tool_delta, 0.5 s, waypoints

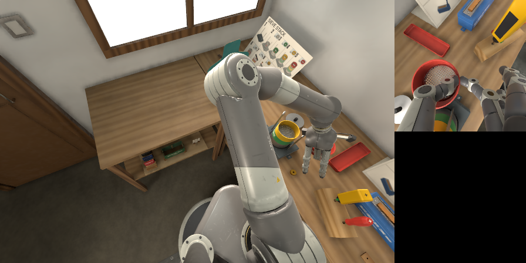R 543 718 280, 43 86 -26, -56 3 -83, 0, tips 0 -13 175, 30 95 176, 0 6 177, -30 100 174. Base. Camera 876, 0 88 48, 100 0 0

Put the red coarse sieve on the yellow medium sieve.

R472455401513499480500t500523488i500501499m500465478r500494502 B500500500
